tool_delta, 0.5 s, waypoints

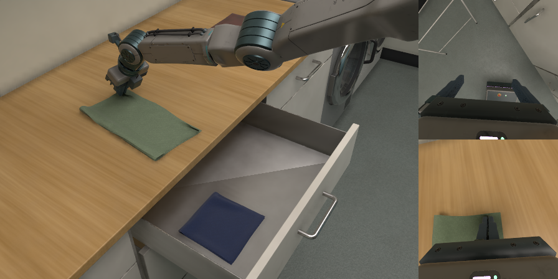R -290 634 983, -40 84 36, 68 1 73, 2. L -225 634 -101, 0 100 0, -16 0 99, 110. Camera 1534, -3 65 76, 100 4 0

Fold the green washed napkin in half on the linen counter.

R505498484521499514501 L500500500500500500500
